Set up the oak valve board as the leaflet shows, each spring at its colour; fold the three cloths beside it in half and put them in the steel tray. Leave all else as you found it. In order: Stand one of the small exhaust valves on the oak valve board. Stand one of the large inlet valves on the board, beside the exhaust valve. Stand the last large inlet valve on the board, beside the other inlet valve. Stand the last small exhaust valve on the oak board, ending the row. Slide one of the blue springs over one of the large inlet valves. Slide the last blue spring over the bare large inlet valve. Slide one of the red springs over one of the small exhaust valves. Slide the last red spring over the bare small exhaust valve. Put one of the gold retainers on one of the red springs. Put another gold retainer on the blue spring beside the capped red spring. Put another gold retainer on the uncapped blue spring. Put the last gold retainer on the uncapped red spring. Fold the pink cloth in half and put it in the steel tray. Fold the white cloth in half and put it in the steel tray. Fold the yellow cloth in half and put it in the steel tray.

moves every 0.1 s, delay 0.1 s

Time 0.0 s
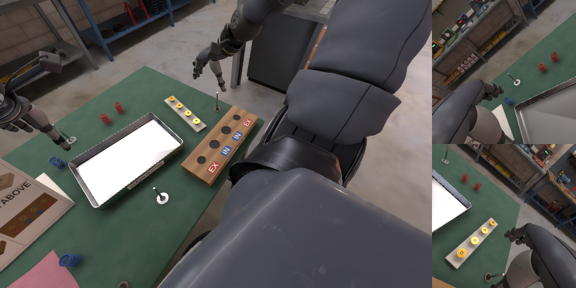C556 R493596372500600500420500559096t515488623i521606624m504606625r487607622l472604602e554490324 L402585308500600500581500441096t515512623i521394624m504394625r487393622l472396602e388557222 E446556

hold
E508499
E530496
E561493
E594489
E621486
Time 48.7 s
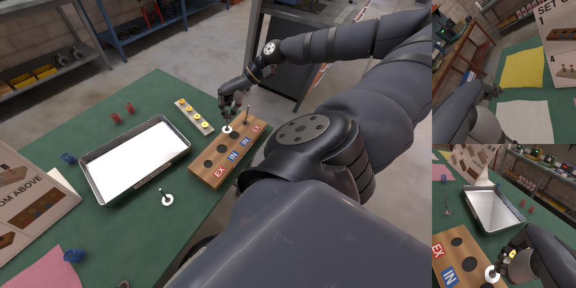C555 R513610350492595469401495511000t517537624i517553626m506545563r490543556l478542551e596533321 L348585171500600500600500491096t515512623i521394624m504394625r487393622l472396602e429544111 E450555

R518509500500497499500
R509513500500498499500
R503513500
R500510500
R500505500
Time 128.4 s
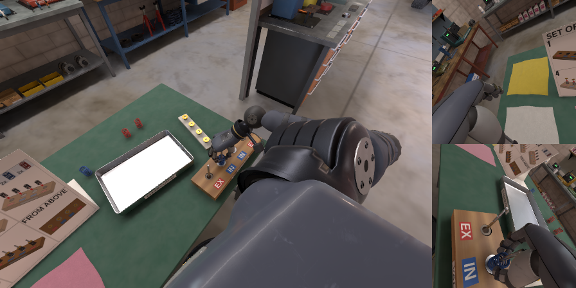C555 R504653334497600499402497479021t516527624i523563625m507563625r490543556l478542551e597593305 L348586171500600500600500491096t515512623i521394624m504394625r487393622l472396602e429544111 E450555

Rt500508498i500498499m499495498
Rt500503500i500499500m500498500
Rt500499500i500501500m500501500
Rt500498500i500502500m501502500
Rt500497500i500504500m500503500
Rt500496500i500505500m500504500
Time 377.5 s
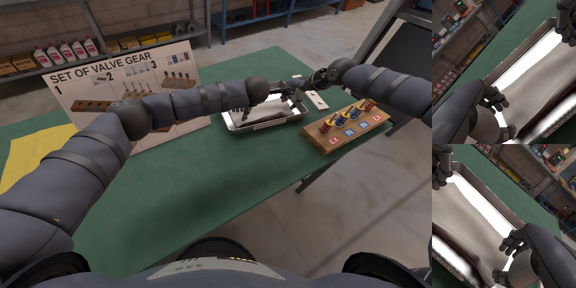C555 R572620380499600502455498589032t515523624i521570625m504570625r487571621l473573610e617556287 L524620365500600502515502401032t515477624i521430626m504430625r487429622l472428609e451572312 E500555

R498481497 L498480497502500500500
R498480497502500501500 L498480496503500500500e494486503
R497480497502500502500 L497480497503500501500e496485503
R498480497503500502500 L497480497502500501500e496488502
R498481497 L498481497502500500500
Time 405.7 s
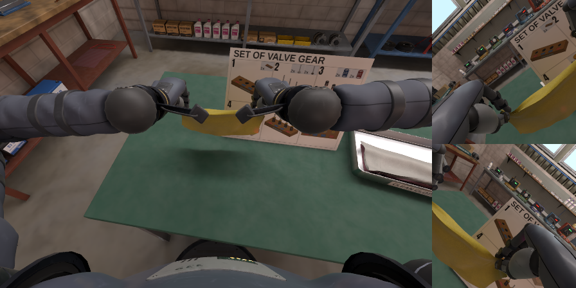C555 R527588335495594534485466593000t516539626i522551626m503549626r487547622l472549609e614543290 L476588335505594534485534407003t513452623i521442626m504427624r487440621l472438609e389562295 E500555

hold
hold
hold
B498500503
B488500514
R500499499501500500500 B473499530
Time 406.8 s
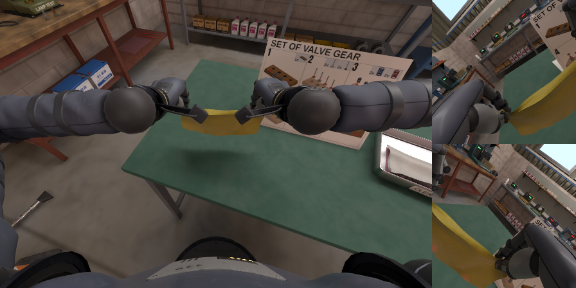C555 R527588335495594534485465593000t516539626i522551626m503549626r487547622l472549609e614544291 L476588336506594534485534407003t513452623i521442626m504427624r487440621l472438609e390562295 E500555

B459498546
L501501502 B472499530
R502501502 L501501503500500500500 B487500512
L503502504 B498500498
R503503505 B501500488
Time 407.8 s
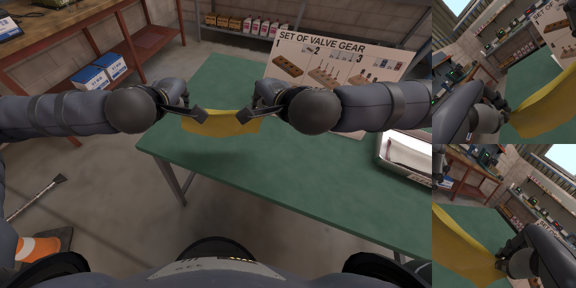C555 R527588335495594534485465593000t515539626i522551626m503549626r487547622l472549609e615544290 L477588336506594534485535407003t513452622i521442626m504427624r487440621l472438609e390562295 E500555

B500500442
L501500499 B500500436
B500500431
R501499499 B500500426
L501500500 B500500423
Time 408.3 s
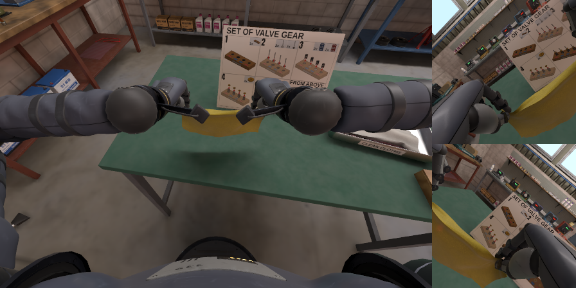C555 R527588335495594534485465593000t516539626i522551626m503549626r487547622l472549609e614544289 L477588336506594534485535407002t513452622i521442626m504427624r487440621l472438609e390562295 E500555

B500500421
B500500420
B500500419
B500500419
B500500420
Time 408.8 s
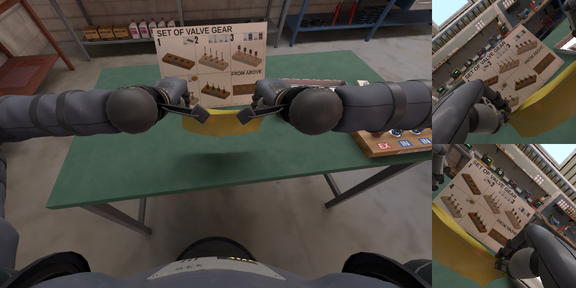C555 R527588335495594534485465593000t516539625i522551626m503549626r487547622l472549609e614544289 L477588336506594534485534407002t513452622i521443626m504427624r487440621l472438609e390562295 E500555

B500500423
B500500426
B500500431
B500500436
B500500442
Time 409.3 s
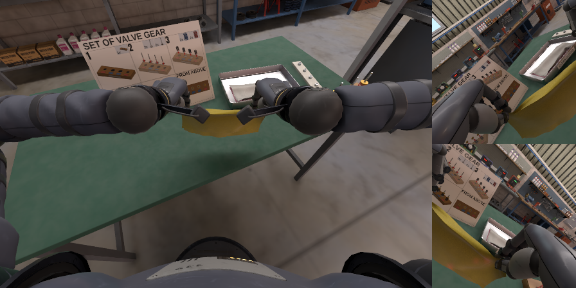C555 R527588335495594534485465593000t516539625i522551626m503549626r487547622l472549609e614544289 L477588336506594534485534407002t512452622i521443626m504427624r487440621l472438609e390562295 E500555

B500500448
R499500500 B500500456
B500500463
L498500500 B500500471
B500500480
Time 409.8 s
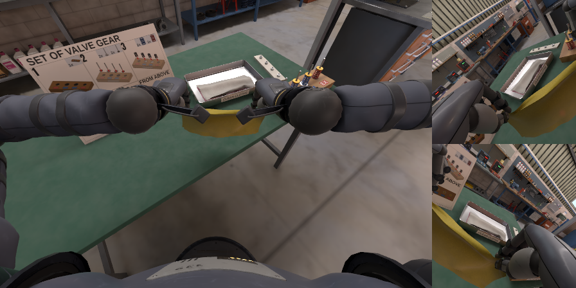C555 R527588335495594534485465593000t516539625i522551626m503549626r487547622l472549609e614544289 L477588336506594534485535407001t512451622i521443626m504427624r487440621l472438609e389562295 E500555

R499500500 B500500489
R498500500 L498500499 B502500498
B512500509
B527500522
B540501534
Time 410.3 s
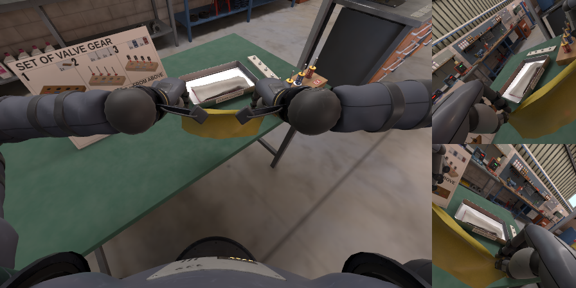C555 R527587336495594535485465592000t516539625i522551626m503549626r487547622l472549609e614544292 L476587336506594535485535408001t512451622i521443626m504427624r487440621l472438609e389562297 E500555

B550502542
R498502504 L498502504 B555502545
B555502544
B550502540
B540501532
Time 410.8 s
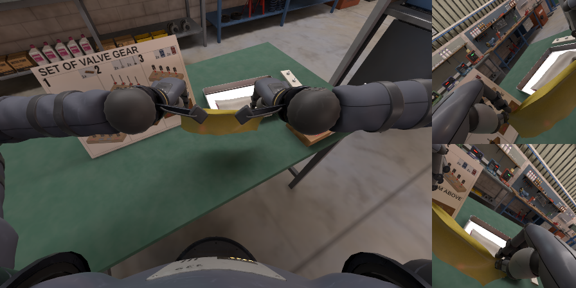C555 R527588335495594534485466593000t516539625i522551626m503549626r487547622l472549609e614544289 L476588335506594534485534407001t512451622i521443626m504427624r487440621l472438609e389562294 E500555

B526501520
B511500509
R502497495 L502497495
hold
hold
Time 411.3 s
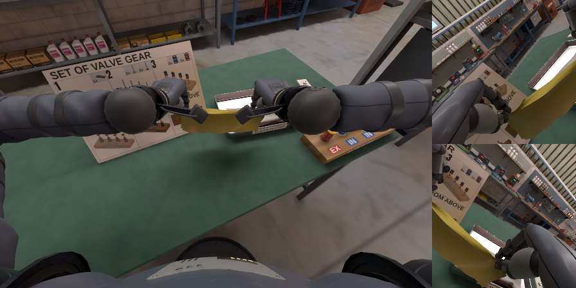C555 R527588336495594534485465593000t516539625i522551626m503549626r487547622l472549609e614544290 L476588336506594534485535407001t512451622i521443626m504427624r487440621l472438609e389562295 E500555

hold
hold
hold
R500499498
hold
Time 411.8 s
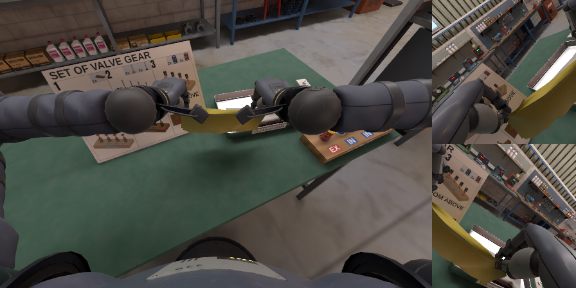C555 R527588335495594534485465593000t516539625i522551626m503549626r487547622l472549609e614544290 L477588336506594534485535407001t512451622i521443626m504427624r487440621l472438609e389562295 E500555

hold
hold
hold
hold
hold
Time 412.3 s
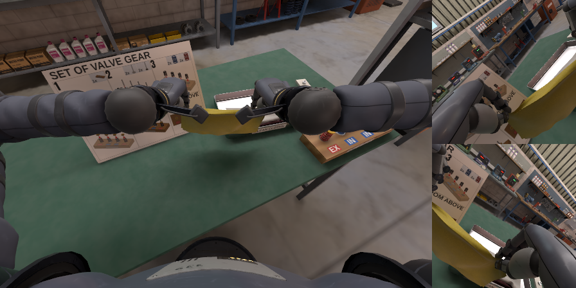C555 R527588335495594534485465593000t516539625i522551626m503549626r487547622l472549609e614544290 L477588335506594534485535407001t512451622i521443626m504427624r487440621l472438609e389562295 E500555

hold
hold
hold
hold
hold
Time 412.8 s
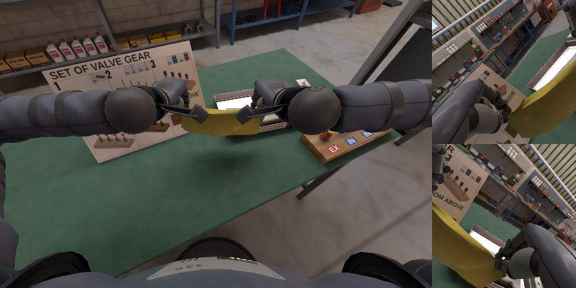C555 R527588335495594534485465593000t516539625i522551626m503549626r487547622l472549609e614544290 L477588335506594534485535407001t512451622i521443626m504427624r487440621l472438609e389562295 E500555

hold
hold
hold
hold
hold
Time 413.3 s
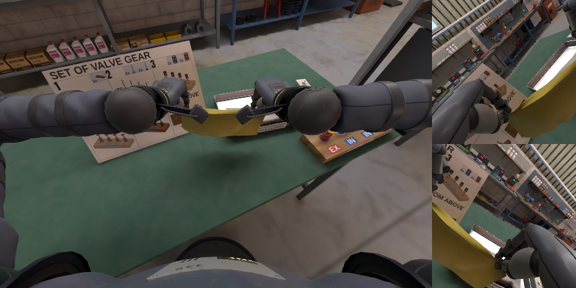C555 R527588335495594534485465593000t516539625i522551626m503549626r487547622l472549609e614544290 L477588335506594534485535407001t512451622i521443626m504427624r487440621l472438609e389562295 E500555

hold
hold
hold
hold
hold
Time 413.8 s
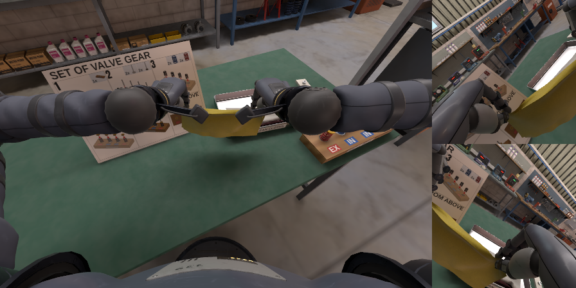C555 R527588335495594534485465593000t516539625i522551626m503549626r487547622l472549609e614544290 L477588335506594534485535407001t512451622i521443626m504427624r487440621l472438609e389562295 E500555

hold
hold
hold
hold
R504499503 L504500502
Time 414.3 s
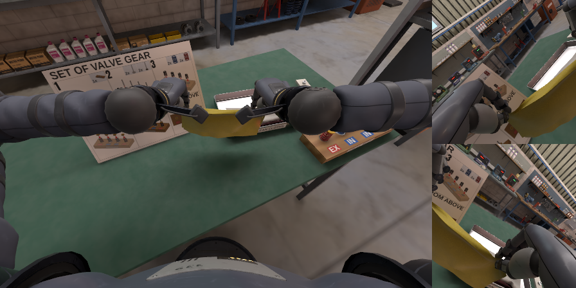C555 R527588335495594534485465593000t516539625i522551626m503549626r487547622l472549609e614544290 L477588335506594534485535407001t512451622i521443626m504427624r487440621l472438609e389562295 E500555

R509499508499499500500 L509499505499499500500
R514499512498498500500 L514499508498498500500
R518499516497497500500 L518499511497497500500
R521498519497497499500 L521499513497496501500
R522498520497496499500 L523498514497496501500
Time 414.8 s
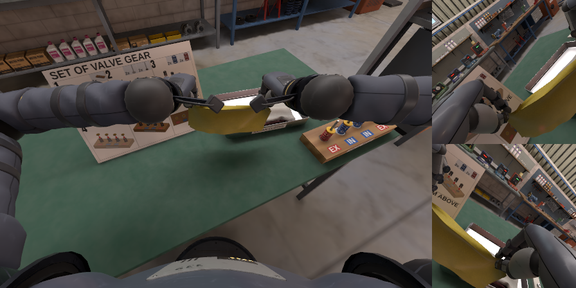C555 R536587343495595530481470593000t516539625i522551626m503549626r487547622l472549609e620544283 L486587341503595530490530405001t512451622i521443626m504427624r487440621l472438609e399562302 E500555

R523498521497496500500 L523498515497497500500
R523498521497497500500 L523498515497497500500e526495514
R523498521497497499500 L523498514497496500500
R523499521497496499500 L523498514497496500500
R523499521497496500500e503495493 L523499515497497500500
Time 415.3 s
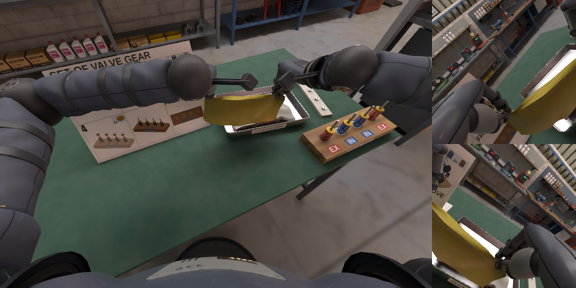C555 R547587354494597524474476593000t516539625i522551626m503549626r487547622l472549609e625544276 L497587348502597524496524403001t512451622i521443626m504427624r487440621l472438609e415560310 E500555

R522498521497497499500e502495496 L523498515497497500500
R522498521497497499500e501497498 L523498514497496500500
R522500521497496499500 L522499514497496500500
R522500522496496499500 L523501515496496500500
R521501522496496498500 L523501516496496500500
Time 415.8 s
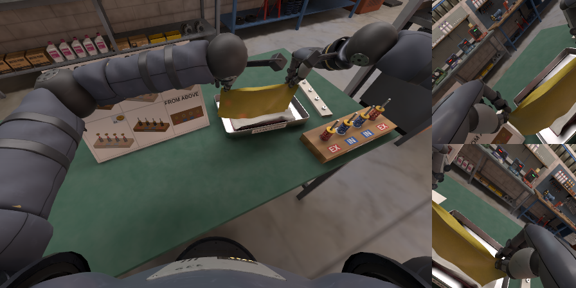C555 R559586365494598517467482593000t516539625i522551626m503549626r487547622l472549609e625542276 L510586356500598517503517402001t512451622i521443626m504427624r487440621l472438609e431558314 E500555

R521502523496496498500t501522492 L522502515496496500500
R520503522496496498500 L521503514495496499500
R513506516496497498500 L515506512496497499500e521497501
R507510510496499498500 L508510508497499500500
R502511505 L502511504497500500500
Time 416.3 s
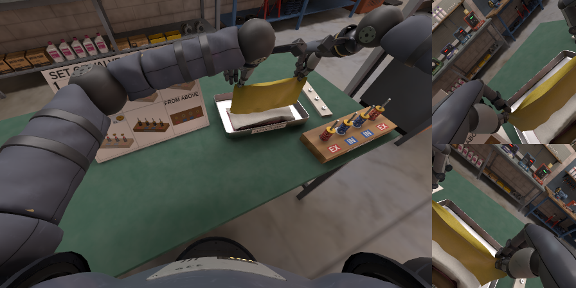C555 R568589375496600508461491592000t516540626i522552626m503549626r487547622l472549609e621543281 L519589363499600509508509401001t512451622i521443626m504427624r487440621l472438609e443557315 E500555

R500509502499500499500 L499509502
R500505500499500499500 L499505500
hold
hold
hold
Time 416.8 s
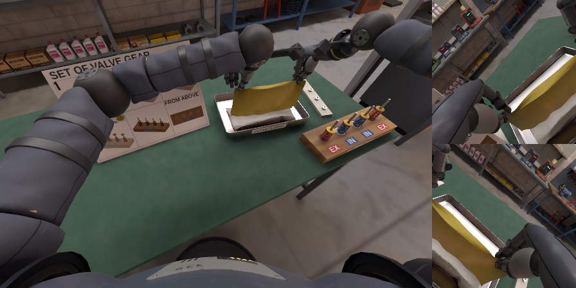C555 R568592375497600507461493592000t516540626i522552626m503549626r487547622l472549609e621544282 L519592363499600507508507401001t512451622i521443626m504427624r487440621l472438609e444559315 E500555

hold
hold
hold
R499501501 L500501501499500500500
R499502502499500500500 L499502502
R499504504 L499504503499500499500
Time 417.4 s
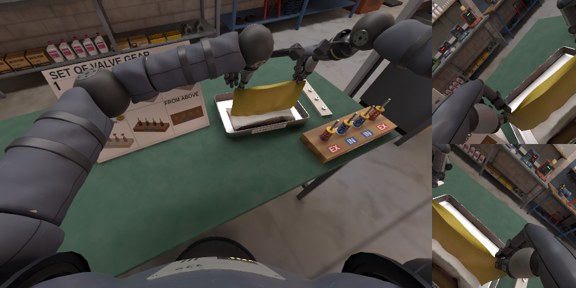C555 R568592376497600506461493592000t516540626i522552626m503549626r487547622l472549609e620544283 L519592364499600506508506401001t512451622i521443626m504427624r487440621l472438609e444559315 E500555

R498506504499499500500 L498506505499499499500
R498507504499499499500 L498507505498499500500
R499507505498500499500 L499507505498500500500
R499508505 L499507504
R499508504 L499508503499500500500
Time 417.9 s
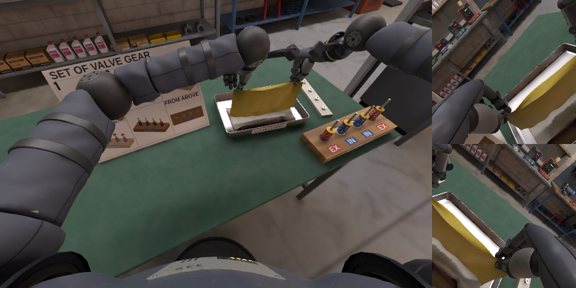C555 R567596378498600503461496592000t516540625i522552626m503549626r487547622l472549609e618545286 L518596366500600504509504400001t512451622i521443626m504427624r487440621l472438609e444561314 E500555

R499508502499500499500 L499509502499500500500
R499509501 L499509501499500500500
R499508501 L499508501
R500507500 L499506501
R500505500499500500500 L500505501499500499500
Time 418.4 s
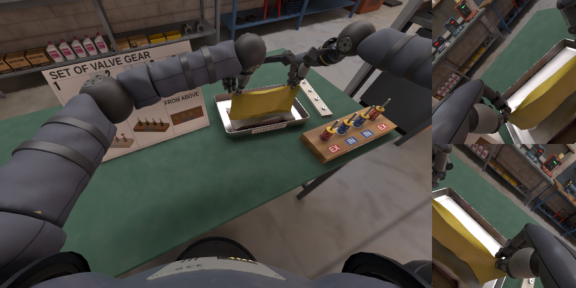C555 R567600379499600502461498592000t516540625i522552626m503549626r487547622l472549609e617547287 L518601367500600502509502400001t512451622i521443626m504427624r487440621l472438609e444563314 E500555

R500503500 L500503500
L500501500500500500500
hold
hold
L500500499
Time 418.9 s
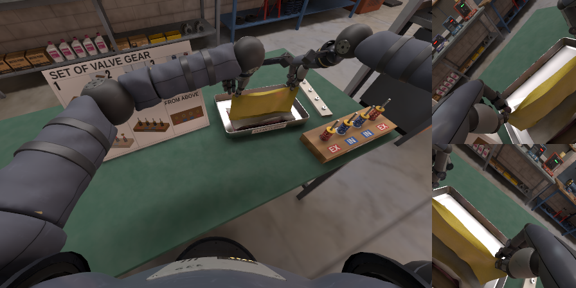C555 R567602379499600501461498592000t516540625i522552626m503549626r487547622l472549609e617547287 L518602367500600501509501400001t512451622i521443626m504427624r487440621l472438609e444564314 E500555

hold
R500501500 L499501500
R500503500 L499503500
R500506501e499499501 L500506501
R500507502 L500508502
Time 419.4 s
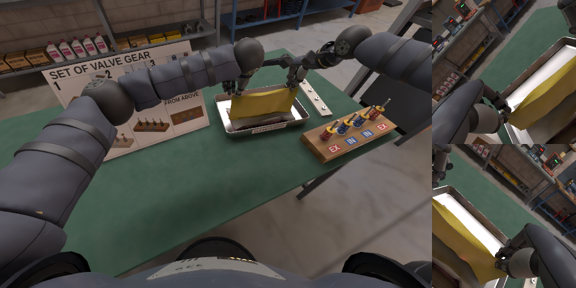C555 R567604380499600501461498592000t516540625i522552626m503549626r487547622l472549609e616547288 L518604367500600501509501400001t512451622i521443626m504427624r487440621l472438609e444565314 E500555

R499507504 L499508504
R498508507 L498508506
R497508509 L497507509
R497508510 L497507510
R498507510 L497507509
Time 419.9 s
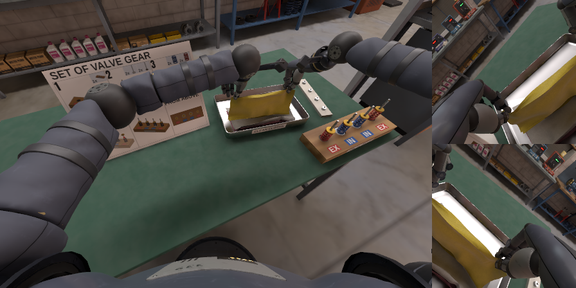C555 R566608383499600501461499592000t516540625i522552626m503549626r487547622l472549609e614549291 L517608371500600501509501400001t512451622i521443626m504427624r487440621l472438609e444567314 E500555

R498507509501501500500 L498508509
R498508508 L498508509
R497508509 L498507509
R497507510 L497507509
R497508509 L497508509
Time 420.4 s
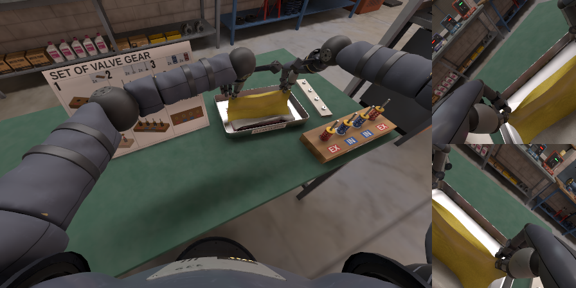C555 R565612389499600502461498592000t516540625i522552626m503549626r487547622l472549609e609552295 L516612376500600501509501400001t512451622i521443626m504427624r487440621l472438609e446569313 E500555

R498508508 L497508509
R498508509 L498508509
R498508509 L498508509
R498508509 L497508509e504499501
R497507509 L497508508
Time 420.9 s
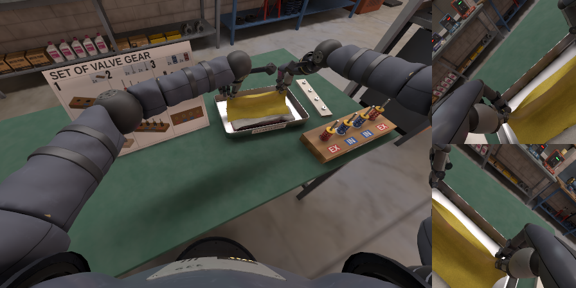C555 R564617394499600502461498592000t516540625i522552626m503549626r487547622l472549609e605555298 L514617382500600501509501400001t512451622i521443626m504427624r487440621l472438609e447569313 E500555

R497508508 L498508508
R498509508 L498509508
R499509508 L498509508
R498509508 L498509508
R498510508 L498509508e504498500
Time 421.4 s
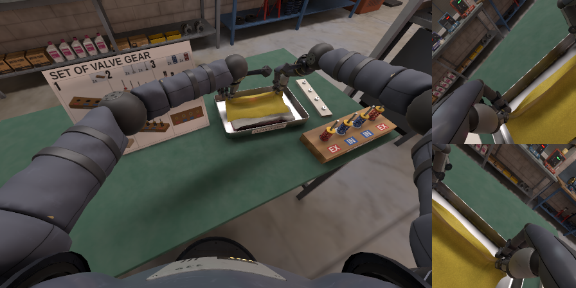C555 R563621398499600502461498592000t516540625i522552626m503549626r487547622l472549609e599559302 L513622386500600501509501400001t512451622i521443626m504427624r487440621l472438609e450571313 E500555

R498508507 L498509507e504497500
R498507506 L498507506e503497500
R498506505 L499506504
R499504503 L499503504
R500501502 L499502502
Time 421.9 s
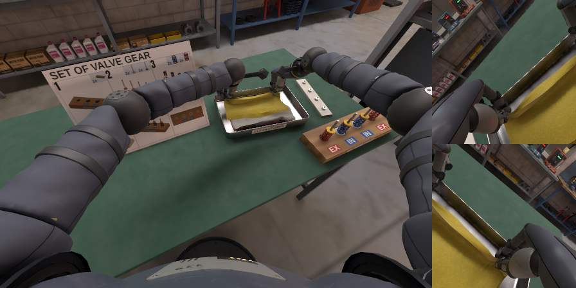C555 R562625401499600502461498592000t516540625i522552626m503549626r487547622l472549609e595562304 L513625389500600501509501400001t512451622i521443626m504427624r487440621l472438609e452570313 E500555

hold
R500500500
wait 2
R500500500t501519493i498490496m501495498r500502500l500501500 L500500500t504492496i500511496m500501500
Rt500507496i498499498m501504499r500509501l500507501 Lt504503500i500504498m500504501r500497501l500497500
Rt500494498i499511500m501512499r500513501l499514501 Lt503516502i500495499m500507501r500495501l500495500
Rt500489499i499514500m501515499r500515500l500516500 Lt503520503i499492499m500507501r500495500l500495500
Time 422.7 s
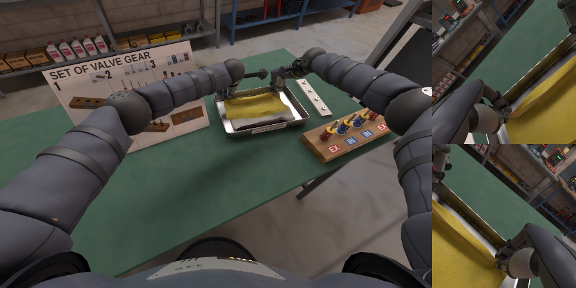C555 R562625402499600502461498592000t515540625i522553626m503551626r487552622l472553610e595562304 L513626389500600501509501400002t512453622i522443626m504429625r487438622l472436609e452570313 E500555

Rt500486500i500513499m501514500r500511499 Lt502519502i500490500
Rt500491500i500506499m500507500r500507499l501506499 Lt500509501i500495500
Rt500497500m500502500
Ri500499500
hold
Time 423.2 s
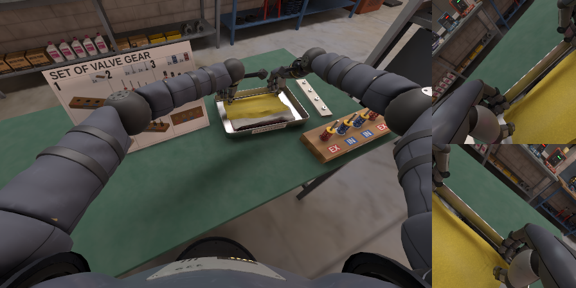C555 R562625402499600502461498592023t515528624i521565625m504566625r487566621l472567609e595562304 L513626389500600501509501400022t515472625i521435625m504435625r487434621l472432609e452570313 E500555

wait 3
R500498500 L500498500
R500494500 L500494500501501501500
R500489500 L500489500
R500485500500499500500e502489499 L499485500
R500482498501499500500 L500482498501500500500
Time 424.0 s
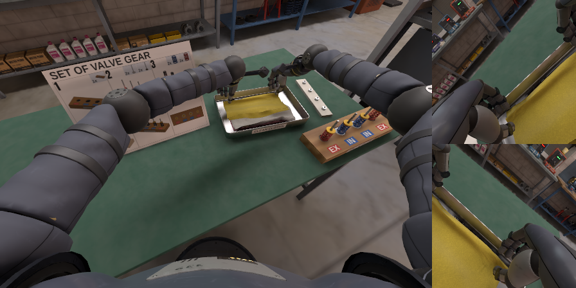C555 R562621402499600502461498592023t515528624i521565625m504566625r487566621l472567609e595559304 L513621389499600502508502400022t515472625i521435625m504435625r487434621l472432609e451568313 E500555

R501481496 L501480496502500500500
R502481492501500501500 L502480492502500500500
R503481489502500501500 L502482489502500500500
R504482487502500501500 L503483487502500501500
R504483485502500501500 L504483485502500501500e492490501
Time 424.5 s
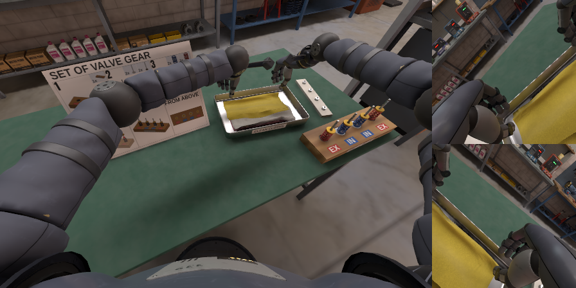C555 R563610397498600506461494592023t515528624i521565625m504566625r487566621l472567609e603553300 L514610384499600507508507401022t515472625i521435625m504435625r487434621l472432609e447565314 E500555

R503483485 L503483485e494489502
R503483485501500501500 L503483485501500500500
R503484486502500501500 L503484486502500500500
R503486488 L503486488502500500500
R502489491501500501500 L502489491
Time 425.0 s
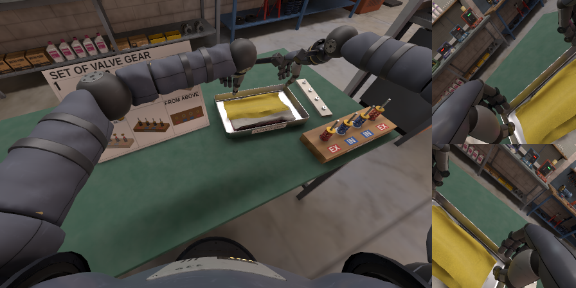C555 R565602390497600509461491592023t515528624i521565625m504566625r487566621l472567609e612549293 L515602377499599510508510401022t515472625i521435625m504435625r487434621l472432609e444560315 E500555

R502493494 L501493494
R501496497 L501496497500500500500
R500498499
hold
hold
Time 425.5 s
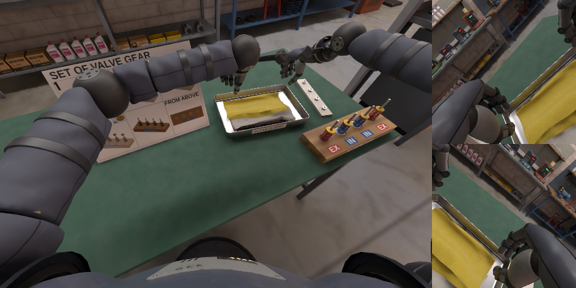C555 R565600388496599509461490592023t515528624i521565625m504566625r487566621l472567609e613548291 L516600376499599511508511401022t515472625i521435625m504435625r487434621l472432609e443559315 E500555

R498499493t500495500i500505500m500505500r500505500l500506500 L497499494t500503500i500496500m500496500r500496500l500496500
R495498486501501500500t500487500i500514500m500513500r500513500l501512500e508493491 L494498488501501500500t500512500i500488500m500488500r500488500l500488500
R493496478502502501500t500479500i500521500m500518500r500517501l499521500 L491496482502502500500t500520500i500480500m500480500r501484501l499480500
R490494472502503501500t500475500i500525500m500521501r500522501l500520498 L489495476501503500500t500525500i500475500m500477500r501478501l500479498
R488494467501503501500t500476500i500523500m500526500r500527500l500520495 L488494472501503500500t500526500i500474500m500474500r500479500l501480495
